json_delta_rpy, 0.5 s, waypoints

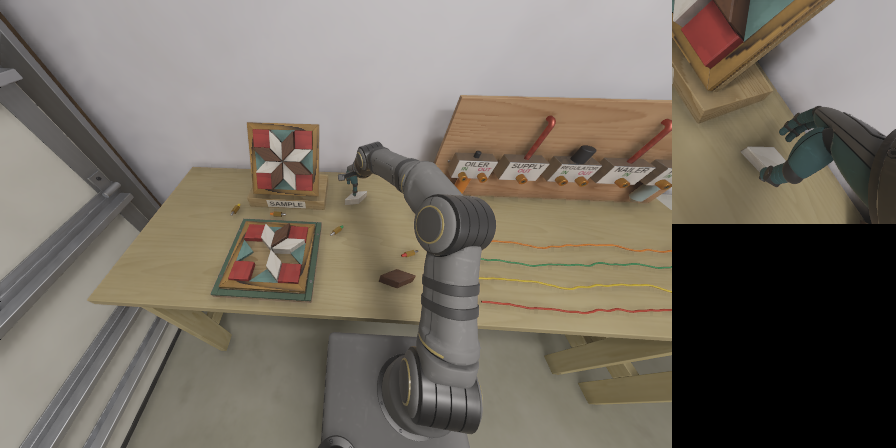R 630 138 939, -1 0 -100, 97 25 -1, 51, tips 13 7 105, 18 71 105, 4 71 105. Base. Camera 17 163 1459, 65 3 -76, 5 -100 0

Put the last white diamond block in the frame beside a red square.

{"arm": {"position": {"x": 26.9, "y": -21.2, "z": -25.2}, "rotation": {"roll": 0.0, "pitch": -0.5, "yaw": -4.4}, "grip": 0.64, "thumb": {"thumb_x": 0.0, "thumb_y": -0.1, "thumb_z": 0.0}, "index": {"index_x": 0.1, "index_y": 0.2, "index_z": 0.0}, "middle": {"middle_x": 0.0, "middle_y": 0.1, "middle_z": 0.0}}, "base": {"forward": 0.1, "left": -0.2, "turn_left": 0.0}}
